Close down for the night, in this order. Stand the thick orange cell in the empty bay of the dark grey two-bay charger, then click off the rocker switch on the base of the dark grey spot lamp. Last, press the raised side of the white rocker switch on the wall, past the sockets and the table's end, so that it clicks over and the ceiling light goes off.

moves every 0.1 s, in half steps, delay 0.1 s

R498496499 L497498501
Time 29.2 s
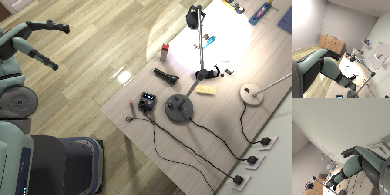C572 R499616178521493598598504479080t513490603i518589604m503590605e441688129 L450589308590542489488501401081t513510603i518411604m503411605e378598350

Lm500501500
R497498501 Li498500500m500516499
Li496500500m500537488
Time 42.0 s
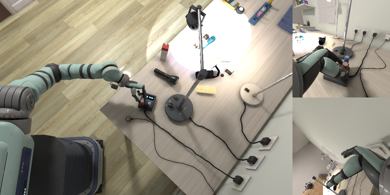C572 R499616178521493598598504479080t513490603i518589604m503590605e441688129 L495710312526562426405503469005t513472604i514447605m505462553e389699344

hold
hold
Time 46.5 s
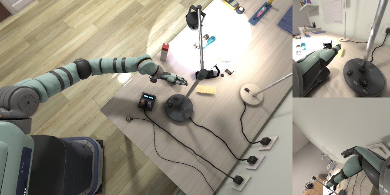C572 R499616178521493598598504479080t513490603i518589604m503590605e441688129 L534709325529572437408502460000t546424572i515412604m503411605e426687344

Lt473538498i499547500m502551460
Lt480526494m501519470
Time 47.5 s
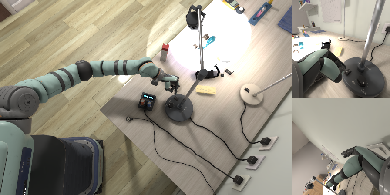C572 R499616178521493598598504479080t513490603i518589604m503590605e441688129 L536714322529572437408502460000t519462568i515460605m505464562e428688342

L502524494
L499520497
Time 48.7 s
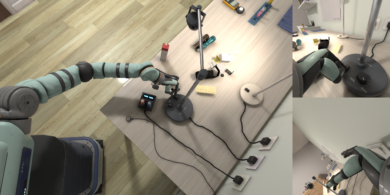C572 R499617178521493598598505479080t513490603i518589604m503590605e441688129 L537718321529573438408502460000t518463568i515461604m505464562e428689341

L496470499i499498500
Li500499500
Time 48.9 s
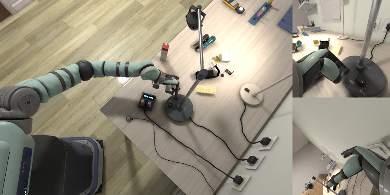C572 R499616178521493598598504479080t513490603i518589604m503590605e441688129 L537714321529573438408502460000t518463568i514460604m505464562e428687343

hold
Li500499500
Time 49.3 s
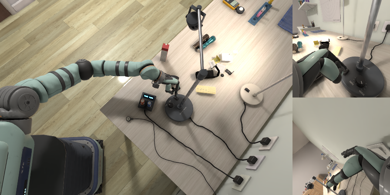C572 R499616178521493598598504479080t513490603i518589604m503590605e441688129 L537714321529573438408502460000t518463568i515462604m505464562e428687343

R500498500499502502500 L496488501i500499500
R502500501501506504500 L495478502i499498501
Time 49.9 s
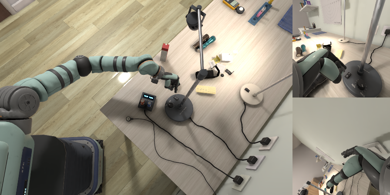C572 R502617178532496595594513469080t513490603i518589604m503590605e441685127 L535705324529573438408502460000t518463568i515461604m505464562e427684346

R522506504497528525500 L484458522
R520508503497528525500 L489474513i500501500
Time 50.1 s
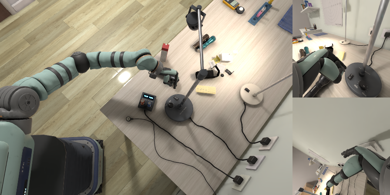C572 R505618179542500591589521459080t513490603i518589604m503590605e442681124 L533700327529573438408502460000t518463568i515461604m505464562e425682349

R521510501497528525500e502436465 L495486507
R521512501498528523500e495420456 Li500500501
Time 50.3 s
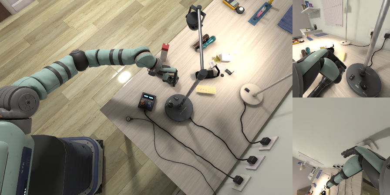C572 R507620179551505586582529450080t513490603i518589604m503590605e444676122 L532698328529573438408502460000t518463568i515460604m505464562e425680350

R517512500500528523500e495412460
R515514499499526525500e498410470
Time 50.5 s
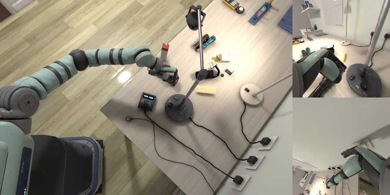C572 R510622179559510580573536441080t513490603i518589604m503590605e443667116 L532698328529573438408502460000t518463568i515461604m505464562e425680350

R513514498497526525500e501408481
R508512496497528525500e503410491
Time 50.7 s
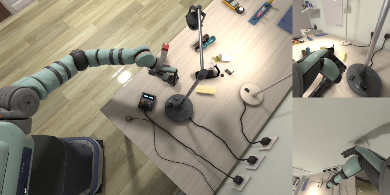C572 R513624179567518572560543433080t513490603i518589604m503590605e443651112 L532698328529573438408502460000t518463568i515461604m505464562e425680350

R504510495499528525500e506414500
R501508496499528525500e512422509
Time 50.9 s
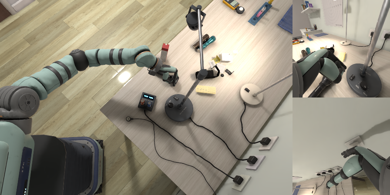C572 R514626178572524566551547428080t513490603i518589604m503590605e443646111 L532698328529573438408502460000t518463568i515461604m505464562e425680350

R499508497499528525500e516432514
R499508497499526525500e518442520
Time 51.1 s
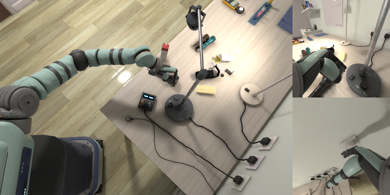C572 R514627177577532555534552422080t513490603i518589604m503590605e444633113 L532698328529573438408502460000t518463568i515461604m505464562e425680350

R499508497499526525500e519444524
R498506495499528525500e519450524
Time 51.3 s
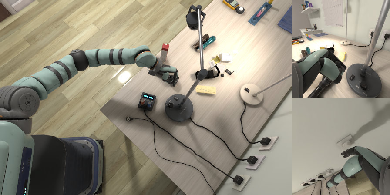C572 R514629177578538549524554420080t513490603i518589604m503590605e445630114 L532698328529573438408502460000t518463568i515461604m505464562e425680350

R495506496497528525500e519452528 L496496499e506502496
R495508496498526523500e517454530 Le504502495
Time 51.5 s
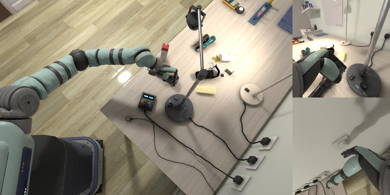C572 R514630176579548538507555417080t513490603i518589604m503590605e448621118 L532698328529573438408502460000t518463568i515461604m505464562e425680350

R495506496499524521500e514462526
R495504496499520519500e513470524
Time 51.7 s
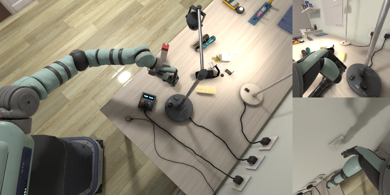C572 R514631175578554530494555417080t513490603i518589604m503590605e449617121 L532698328529573438408502460000t518463568i515461604m505464562e425680350

R496502499500514513500
R498502499500508506500e506486513
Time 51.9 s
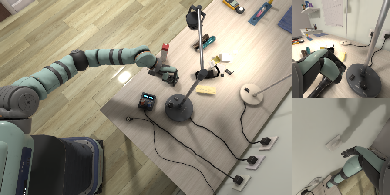C572 R513632175577558526486555417080t513490603i518589604m503590605e450614123 L532698328529573438408502460000t518463568i515461604m505464562e425680350

R499500497501504504500
hold
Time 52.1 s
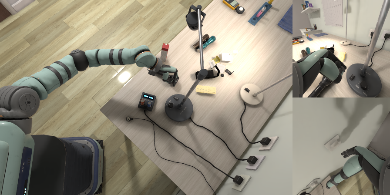C572 R514633175576560525484554418080t513490603i518589604m503590605e449613123 L532698328529573438408502460000t518463568i515461604m505464562e425680350

R496496499
hold
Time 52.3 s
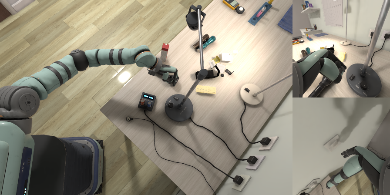C572 R514632175576560525484554418080t513490603i518589604m503590605e449613123 L532698328529573438408502460000t518463568i515461604m505464562e425680350

hold
hold
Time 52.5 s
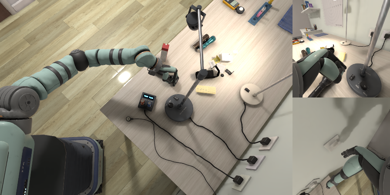C572 R513632175576560525484554418080t513490603i518589604m503590605e449613123 L532698328529573438408502460000t518463568i515461604m505464562e425680350

hold
R496496499
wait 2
R505496493
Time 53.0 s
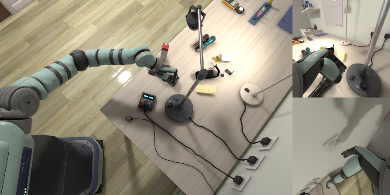C572 R513632175576560525484554418080t513490603i518589604m503590605e449613123 L532698328529573438408502460000t518463568i515461604m505464562e425680350

R513496483
R525496473e494500493
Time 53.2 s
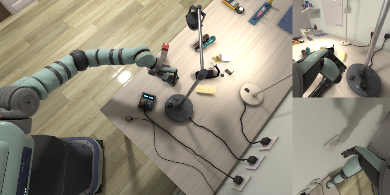C572 R514632174576560525484554418080t513490603i518589604m503590605e449613123 L532698328529573438408502460000t518463568i515461604m505464562e425680350

R534494466e495498496
R531494467
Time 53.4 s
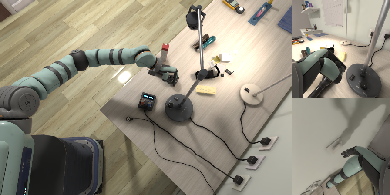C572 R518632171576560525484555418080t513490603i518589604m503590605e448612122 L532698328529573438408502460000t518463568i515461604m505464562e425680350

R526498471
R519498477
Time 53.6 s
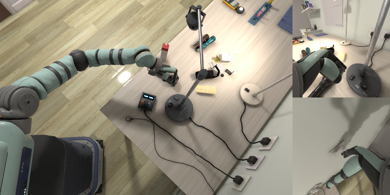C572 R521632167576560525484554418080t513490603i518589604m503590605e448613122 L532698328529573438408502460000t518463568i515461604m505464562e425680350

R515496482
R512496485
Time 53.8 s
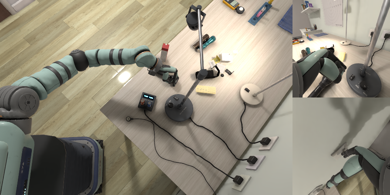C572 R524632165576560525484555418080t513490603i516588604m503590605e448613121 L532698328529573438408502460000t518463568i515461604m505464562e425680350

R511498487
R510500489i503502499
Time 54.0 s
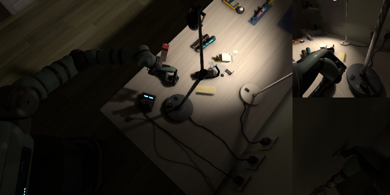C572 R524631164576560524483555418080t513490603i513587605m503590605e448613121 L532697329529572438408502460000t518463568i515461604m505464562e425680350

R507500492499498497500i504503499
R500502500i506504499
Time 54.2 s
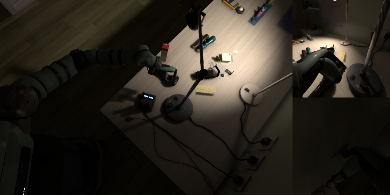C572 R525631164576560524483555418080t513490603i512586604m503590605e448613121 L532697329529572437408502460000t518463568i515461604m505464562e425680350

R490502509i507504499
R474500525i507504499
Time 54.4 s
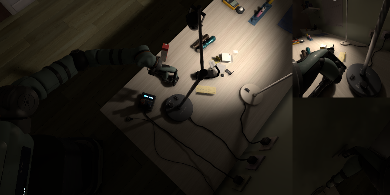C572 R524632165576560524483554418080t513490603i516588604m503590605e448613121 L532698328529573438408502460000t518463568i515461604m505464562e425680350

R456498539i506503499
R447494547i501500500
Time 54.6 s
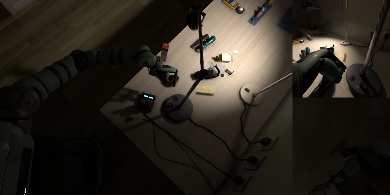C572 R521632167576560524484554418080t513490603i519590603m503590605e448613122 L533698328529573438408502460000t518463568i515461604m505464562e425680350

R447496545i498499501
R462498533
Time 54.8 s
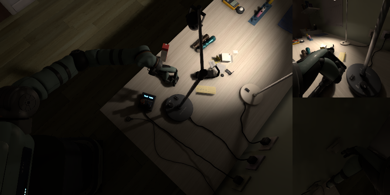C572 R514632174577559525485554417080t513490603i520590604m503590605e448611123 L532697328529573438408502460000t518463568i515461604m505464562e424680350

R478498520
hold
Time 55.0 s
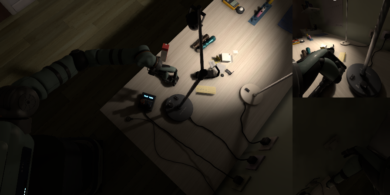C572 R512632176577559525485554417080t513490603i518590604m503590605e448611123 L532698328529573438408502460000t518463568i515461604m505464562e424680350

R496498501
hold
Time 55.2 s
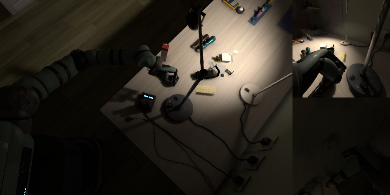C572 R511632176577560525484554417080t513490603i518590604m503590605e449610124 L532698328529573438408502460000t518463568i515461604m505464562e425680350

hold
hold
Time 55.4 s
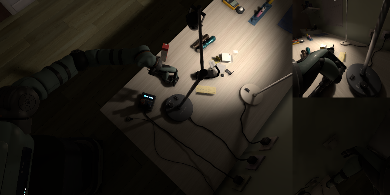C572 R511632176576560525484554417080t513490603i518590604m503590605e449610124 L532698328529573438408502460000t518463568i515461604m505464562e425680350

hold
hold
hold
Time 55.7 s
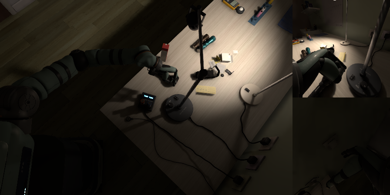C572 R511632176576560525484554417080t513490603i518590604m503590605e449610124 L532698328529573438408502460000t518463568i515461604m505464562e425680350

hold
hold
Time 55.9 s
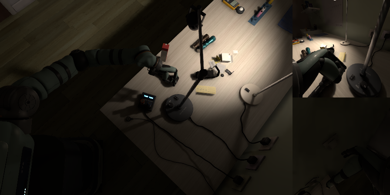C572 R511632176576560525484554417080t513490603i518590604m503590605e449610124 L532698328529573438408502460000t518463568i515461604m505464562e425680350

hold
hold
hold
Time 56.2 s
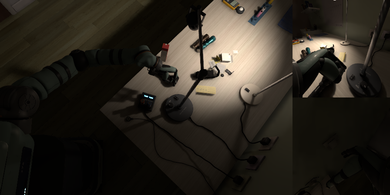C572 R511632176576560525484554417080t513490603i518590604m503590605e449610124 L532698328529573438408502460000t518463568i515461604m505464562e425680350

hold
hold
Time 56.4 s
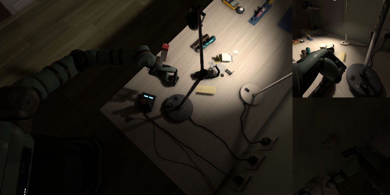C572 R511632176576560525484554417080t513490603i518590604m503590605e449610124 L532698328529573438408502460000t518463568i515461604m505464562e425680350

hold
hold
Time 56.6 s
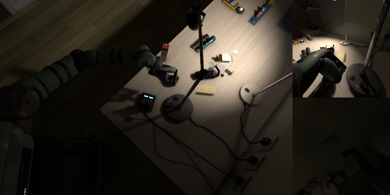C572 R511632176576560525484554417080t513490603i518590604m503590605e449610124 L532698328529573438408502460000t518463568i515461604m505464562e425680350

done
